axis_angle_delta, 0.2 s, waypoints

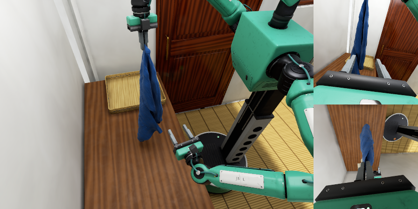R 656 42 1525, -2 19 -98, -96 -28 -4, 4. L 541 301 1264, 26 -97 0, -97 -26 1, 60. Base. Camera 693 741 1944, -9 -66 -75, -99 12 1

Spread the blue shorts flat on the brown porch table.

right position: 0.0 0.2 0.1; rotation: 0.79 0.08 -0.61 9.0; gripper: 0.4
left position: 0.0 0.0 0.0
